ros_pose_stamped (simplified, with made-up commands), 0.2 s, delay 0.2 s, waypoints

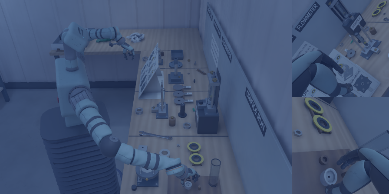R 458 -592 46, 0 0 -100, 99 17 0, 48, tips 13 9 105, 20 70 105, 5 70 105. L 402 283 317, 0 0 -100, -87 49 0, 17, tips 12 -19 104, 12 -59 105, 6 -37 62. Base. Camera 51 -1377 1148, 22 80 -56, 96 -29 -4
right_pose: {position: {x: 0.4585, y: -0.5921, z: 0.0457}, orientation: {x: 0.643, y: 0.766, z: -0.001, w: 0.002}}
right_gripper: {position: 0.0483}
right_thumb: {thumb_x: 0.0127, thumb_y: 0.0090, thumb_z: 0.1048}
right_index: {index_x: 0.0201, index_y: 0.0699, index_z: 0.1051}
right_middle: {middle_x: 0.0053, middle_y: 0.0701, middle_z: 0.1053}
left_pose: {position: {x: 0.4024, y: 0.2826, z: 0.3174}, orientation: {x: -0.505, y: 0.863, z: 0.000, w: 0.000}}
left_gripper: {position: 0.0167}
left_thumb: {thumb_x: 0.0124, thumb_y: -0.0187, thumb_z: 0.1044}
left_index: {index_x: 0.0123, index_y: -0.0595, index_z: 0.1051}
left_middle: {middle_x: 0.0056, middle_y: -0.0366, middle_z: 0.0621}
base: {forward: 0.0000, left: 0.0000, turn_left: 0.000}

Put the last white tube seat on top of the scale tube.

right_pose: {position: {x: 0.4565, y: -0.5896, z: 0.0244}, orientation: {x: 0.643, y: 0.766, z: -0.002, w: -0.001}}
right_gripper: {position: 0.0485}
right_thumb: {thumb_x: 0.0128, thumb_y: 0.0089, thumb_z: 0.1048}
right_index: {index_x: 0.0202, index_y: 0.0702, index_z: 0.1047}
right_middle: {middle_x: 0.0053, middle_y: 0.0706, middle_z: 0.1053}
left_pose: {position: {x: 0.4022, y: 0.2832, z: 0.3174}, orientation: {x: -0.505, y: 0.863, z: 0.000, w: 0.000}}
left_gripper: {position: 0.0166}
left_thumb: {thumb_x: 0.0125, thumb_y: -0.0188, thumb_z: 0.1044}
left_index: {index_x: 0.0122, index_y: -0.0592, index_z: 0.1051}
left_middle: {middle_x: 0.0055, middle_y: -0.0368, middle_z: 0.0617}
base: {forward: -0.0005, left: -0.0006, turn_left: 0.000}
